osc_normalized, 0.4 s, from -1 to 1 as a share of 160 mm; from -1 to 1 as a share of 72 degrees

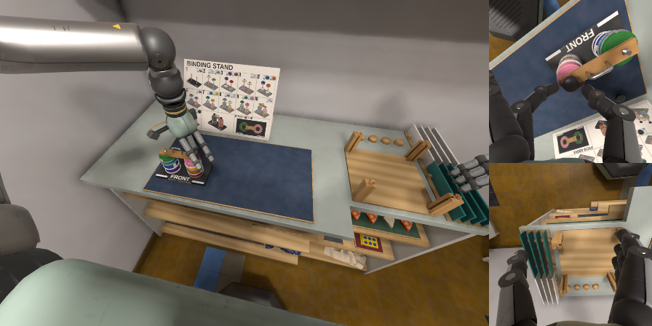R 472 -504 240, 0 0 -100, 0 100 0, 126, tips 0 -75 145, 23 74 147, 0 74 147, -23 74 147. L 518 284 149, 0 0 -100, 59 81 0, 33, tips 0 26 145, 23 -103 129, 0 -25 147, -23 -102 129. Base. Head 12 50. Camera 130 14 596, 63 13 -77, 20 -98 0

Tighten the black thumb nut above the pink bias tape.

[0.000, 0.000, 0.000, 0.000, 0.000, 0.000, -1.00, 0.000, 0.000, 0.000, 0.000, 0.000, 0.000, 0.000, 0.000, 0.000, 0.000, 0.000, 0.000, 0.003, -0.003, -0.023, 0.000, 0.002, 0.004, 0.50, 0.000, -0.012, 0.001, 0.000, 0.000, 0.000, 0.000, 0.015, 0.005, 0.000, 0.000, 0.000, 0.000, 0.000, 0.000, 0.000, 0.000]
